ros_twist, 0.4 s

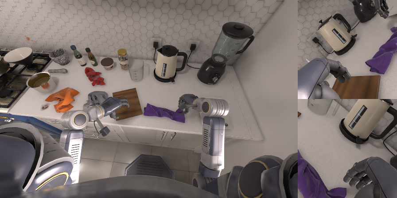R 419 -151 532, -3 10 -99, 98 18 -1, 44, tips 15 17 124, 21 77 126, 4 76 125, -13 77 122, -28 79 109. L 356 177 555, 22 -14 -97, -81 52 -26, 64, tips 15 -7 124, 24 -86 125, 7 -86 126, -10 -40 66, -22 -39 60. Base. Head 6 57. Camera 101 7 1095, 54 5 -84, 10 -100 0

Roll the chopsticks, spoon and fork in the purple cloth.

right_twist: {linear: {x: 0.002, y: -0.005, z: -0.012}, angular: {x: -0.02, y: -0.01, z: -0.06}}
right_gripper: {position: 0.062}
right_thumb: {thumb_x: 0.000, thumb_y: -0.023, thumb_z: 0.000}
right_index: {index_x: 0.000, index_y: 0.022, index_z: 0.000}
right_middle: {middle_x: 0.000, middle_y: 0.021, middle_z: 0.000}
right_ring: {ring_x: 0.000, ring_y: 0.021, ring_z: 0.000}
right_little: {little_x: 0.000, little_y: 0.022, little_z: -0.002}
left_twist: {linear: {x: 0.030, y: -0.059, z: -0.014}, angular: {x: 0.03, y: 0.13, z: 0.18}}
left_gripper: {position: 0.074}
left_thumb: {thumb_x: 0.000, thumb_y: 0.013, thumb_z: 0.000}
left_index: {index_x: 0.000, index_y: -0.014, index_z: 0.000}
left_middle: {middle_x: 0.000, middle_y: -0.013, middle_z: 0.000}
left_ring: {ring_x: 0.000, ring_y: 0.000, ring_z: 0.000}
left_little: {little_x: 0.000, little_y: 0.000, little_z: 0.000}
cmd_vel: {linear: {x: 0.000, y: 0.000}, angular: {z: 0.000}}
head: {pan: 0.00, tilt: 0.00}
